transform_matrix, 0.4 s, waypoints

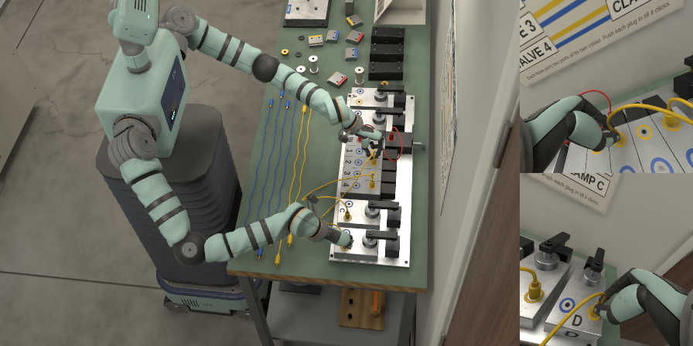R 584 -286 84, 11 30 -95, 95 -31 1, 0, tips 14 31 104, 14 47 105, 5 37 57. L 648 25 85, 10 -30 -95, -96 -29 -1, 0, tips 15 -30 104, 14 -46 105, 5 -37 57. Base. Camera 687 -1132 1615, -20 56 -80, 98 17 -13
right matrix: 0.293 0.950 0.109 0.584 0.902 -0.313 0.299 -0.286 0.318 0.011 -0.948 0.084; gripper: 0.000; thumb: 0.014 0.031 0.104; index: 0.014 0.047 0.105; middle: 0.005 0.037 0.057
left matrix: 0.275 -0.956 0.099 0.648 -0.908 -0.292 -0.299 0.025 0.315 -0.007 -0.949 0.085; gripper: 0.000; thumb: 0.015 -0.030 0.104; index: 0.014 -0.046 0.105; middle: 0.005 -0.037 0.057
base: 0.000 0.000 0.000

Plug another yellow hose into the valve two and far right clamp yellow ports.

right matrix: 0.298 0.950 0.097 0.585 0.902 -0.313 0.296 -0.286 0.311 -0.001 -0.950 0.080; thumb: 0.013 0.037 0.102; index: 0.015 0.041 0.103
left matrix: 0.280 -0.956 0.088 0.649 -0.910 -0.294 -0.292 0.024 0.305 0.001 -0.952 0.080; thumb: 0.013 -0.036 0.103; index: 0.014 -0.040 0.103; middle: 0.005 -0.037 0.056
